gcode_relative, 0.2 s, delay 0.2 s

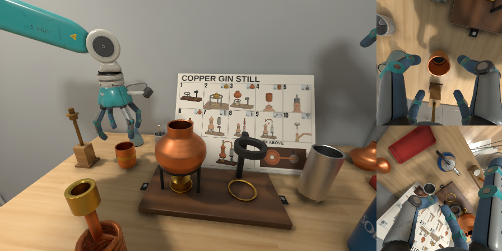R 500 -101 331, -1 0 -100, -51 86 0, 13, tips 0 -13 123, 95 0 110, 0 13 123, -96 0 109. L 400 429 124, 1 -1 -100, -16 -99 1, 84, tips 0 49 123, 49 0 123, 0 -49 123, -49 0 123. Base. Head 32 24. Camera 155 49 321, 77 48 -41, 53 -85 0

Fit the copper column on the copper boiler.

T1 G91 G1 X0.0 Y0.0 Z0.0 A0.0 B0.0 C0.0 S12.3
T2 G91 G1 X-1.0 Y0.3 Z-1.3 A0.0 B0.0 C0.0 S84.8
